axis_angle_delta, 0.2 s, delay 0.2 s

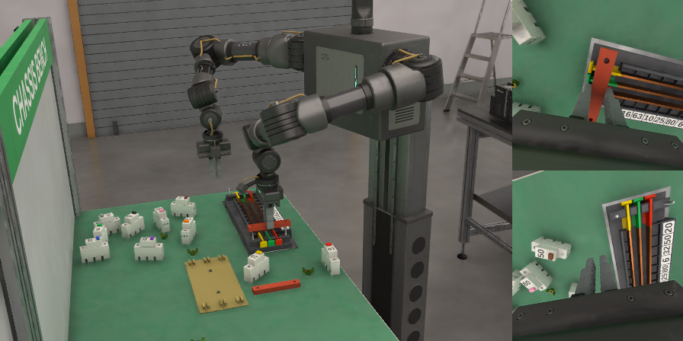R 351 -400 142, 0 0 -100, -95 31 0, 9. L 348 -66 87, 0 0 -100, -30 -95 0, 21. Base. Camera 1229 1367 895, -47 -81 -35, -85 52 -4

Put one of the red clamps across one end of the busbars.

right position: 0.0 0.0 0.0; gripper: 0.9
left position: 0.1 0.0 -0.8; gripper: 1.0
base: 0.0 0.0 0.0
